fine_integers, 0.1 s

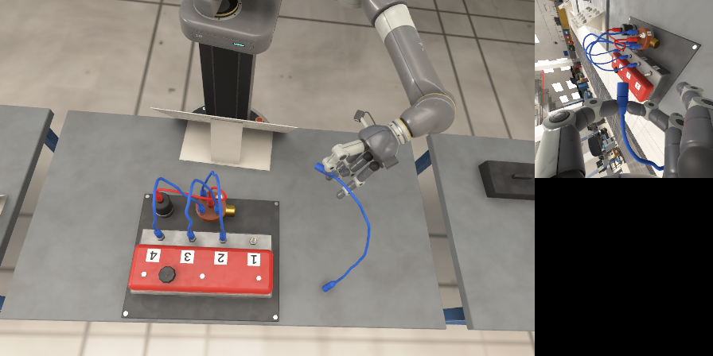R 565 405 339, 50 -70 -51, -18 49 -85, 11, tips 0 -20 157, 30 94 176, 0 14 160, -30 99 175. Base. Camera 955 244 1055, -43 2 -90, -18 98 11
56452,40529,33924,-5797,23753,-12989,1079,0,-2023,15729,3034,9447,17600,0,1386,15988,-3034,9887,17518,0,0,0

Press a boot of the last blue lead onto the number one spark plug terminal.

60520,37832,30287,-4967,23631,-10635,0,0,-247,14672,3034,9429,17590,0,-1487,14036,-3034,9881,17522,5,2,0
